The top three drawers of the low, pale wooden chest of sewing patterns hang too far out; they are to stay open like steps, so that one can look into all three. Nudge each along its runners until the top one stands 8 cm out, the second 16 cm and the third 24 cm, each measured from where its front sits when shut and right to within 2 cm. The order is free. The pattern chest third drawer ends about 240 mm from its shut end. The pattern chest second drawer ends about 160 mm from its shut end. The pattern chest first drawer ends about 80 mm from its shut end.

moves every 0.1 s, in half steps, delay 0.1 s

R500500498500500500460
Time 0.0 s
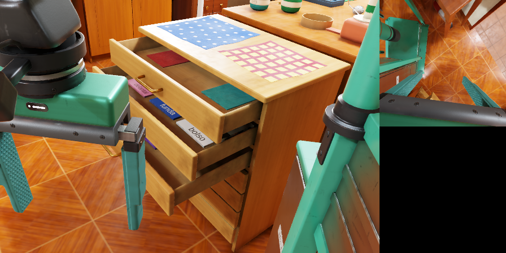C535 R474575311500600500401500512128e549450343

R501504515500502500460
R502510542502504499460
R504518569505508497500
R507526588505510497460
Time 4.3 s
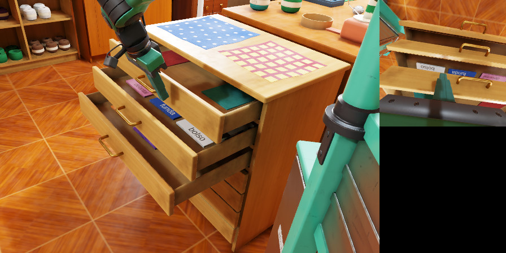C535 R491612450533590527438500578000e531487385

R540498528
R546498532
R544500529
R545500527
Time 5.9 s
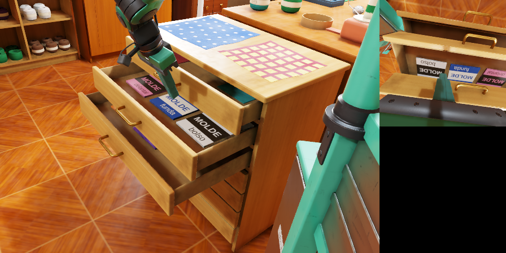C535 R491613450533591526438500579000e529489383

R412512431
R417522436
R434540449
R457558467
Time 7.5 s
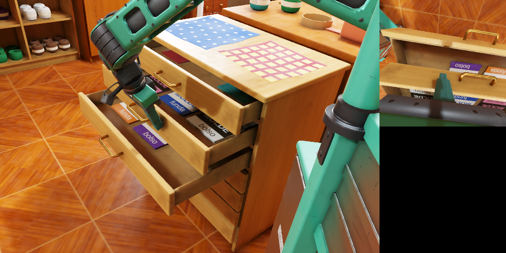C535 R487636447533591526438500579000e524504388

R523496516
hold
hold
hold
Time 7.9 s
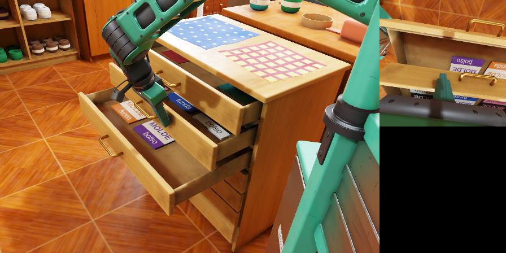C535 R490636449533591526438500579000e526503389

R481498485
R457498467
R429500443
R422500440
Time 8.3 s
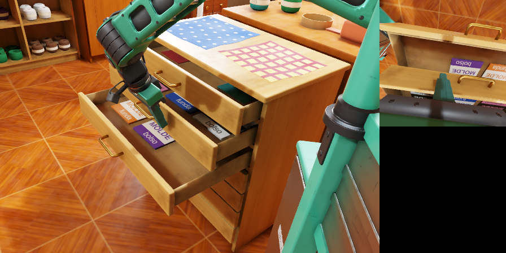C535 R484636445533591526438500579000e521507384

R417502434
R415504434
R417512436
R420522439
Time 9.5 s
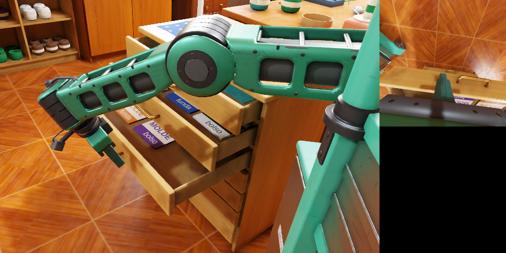C535 R460659426534590526438500579000e511543368

R538500528
R540498528
R546498532
R542498529
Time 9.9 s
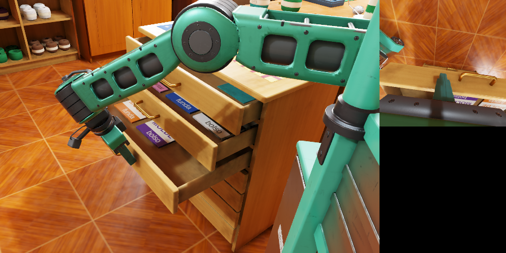C535 R467660432533591526438500579000e513535376

R538498528
R532498522
R521498514
hold
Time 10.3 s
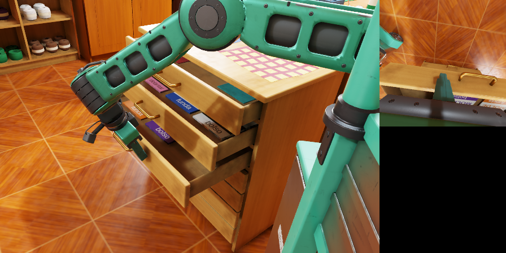C535 R474660437533591526438500579000e515531381

hold
R481490485
R460480470500500500540
R442464453500500500540
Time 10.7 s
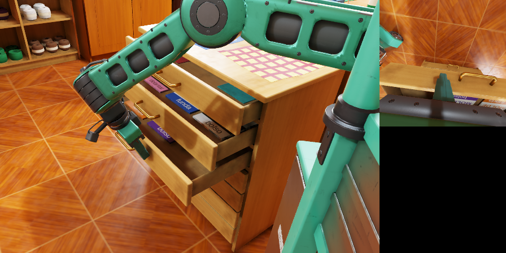C535 R472659436533591526438500579000e514532378

R438452450500500500540
R442438453500500500540
R452430461500500500540
R462426470502500500540
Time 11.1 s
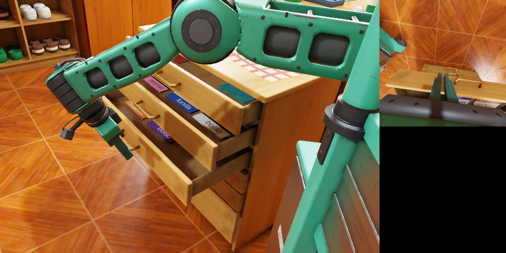C535 R460648426533591526438500579038e510533367

R476436480500500500540
R485448486500500500540
R492464492500500498540
R495480495500500498523
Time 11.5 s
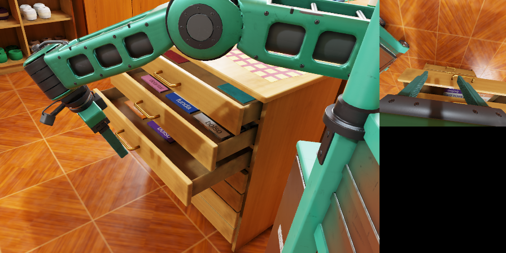C535 R455636422533591526438500579118e510528363

hold
hold
hold
hold
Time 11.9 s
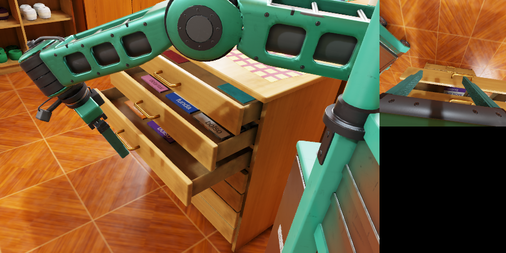C535 R455635422534591526438500579127e510529363

hold
hold
hold
hold
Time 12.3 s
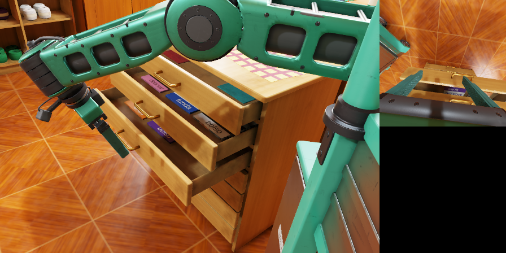C535 R455635422534591526438500579127e510529363

hold
hold
hold
hold
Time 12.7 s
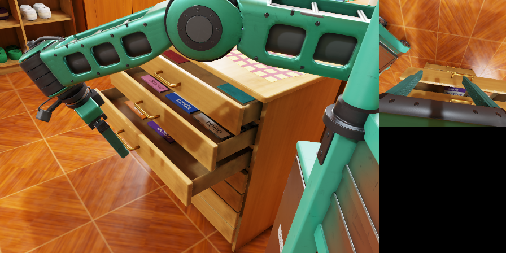C535 R455635422534591526438500579127e510529363

done
